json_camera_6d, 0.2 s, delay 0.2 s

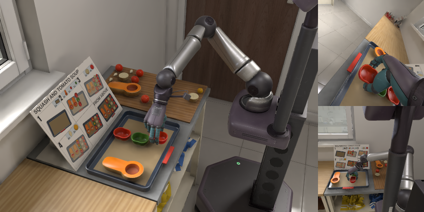R -3 123 1444, -1 78 63, -37 58 -73, 52, tips 15 13 125, 24 81 126, 6 80 125, -10 41 59, -21 41 53. Base. Camera 1080, 1 -78 -63
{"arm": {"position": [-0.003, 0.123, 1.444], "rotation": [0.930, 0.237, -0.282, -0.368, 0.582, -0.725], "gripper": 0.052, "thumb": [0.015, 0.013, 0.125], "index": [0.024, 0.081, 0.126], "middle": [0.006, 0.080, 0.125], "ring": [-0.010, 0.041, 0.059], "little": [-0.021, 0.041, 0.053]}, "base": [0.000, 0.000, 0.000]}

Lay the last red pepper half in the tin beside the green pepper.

{"arm": {"position": [-0.003, 0.143, 1.460], "rotation": [0.930, 0.237, -0.282, -0.368, 0.582, -0.725], "gripper": 0.037, "thumb": [0.015, 0.018, 0.124], "index": [0.023, 0.078, 0.125], "middle": [0.006, 0.077, 0.125], "ring": [-0.010, 0.041, 0.059], "little": [-0.021, 0.041, 0.053]}, "base": [0.000, 0.000, 0.000]}
